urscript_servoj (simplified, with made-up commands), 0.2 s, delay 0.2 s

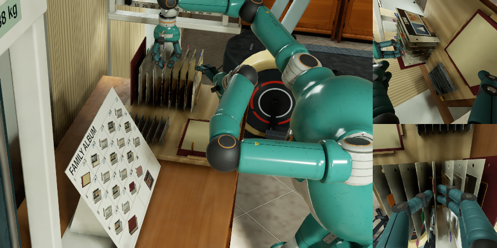R joints 126 100 -90 85 106 -98 28, 482 -493 169, 0 1 -100, 96 -29 -1, 7, tips 0 -13 146, 12 11 146, -12 11 146. L joints 115 23 -61 113 57 -69 52, 374 -246 180, 30 -71 -64, -25 58 -77, 126, tips 0 91 135, 12 -91 136, -12 -91 136. Torso joints 392. Base. Camera 691 1389 1104, -13 -84 -53, -99 12 5
right: servoj([2.1923, 1.7514, -1.5791, 1.4758, 1.8550, -1.7136, 0.4948])
right: rq_move(241)
right: set_thumb([0.000, -0.013, 0.146])
right: set_index([0.012, 0.011, 0.146])
right: set_middle([-0.012, 0.011, 0.146])
left: servoj([2.0098, 0.3930, -1.0669, 1.9788, 0.9952, -1.1991, 0.9161])
left: rq_move(0)
left: set_thumb([0.000, 0.091, 0.135])
left: set_index([0.012, -0.091, 0.136])
left: set_middle([-0.012, -0.091, 0.136])
set_torso([0.392])
set_base([0.000, 0.000, 0.0000])

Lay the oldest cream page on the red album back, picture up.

right: servoj([2.1884, 1.7509, -1.5813, 1.4752, 1.8565, -1.7115, 0.4925])
right: rq_move(255)
right: set_thumb([0.000, -0.007, 0.146])
right: set_index([0.012, 0.007, 0.147])
right: set_middle([-0.012, 0.008, 0.147])
left: servoj([2.0100, 0.3930, -1.0667, 1.9775, 0.9958, -1.1988, 0.9151])
left: set_index([0.012, -0.091, 0.135])
left: set_middle([-0.012, -0.091, 0.135])
set_base([0.000, 0.000, 0.0001])
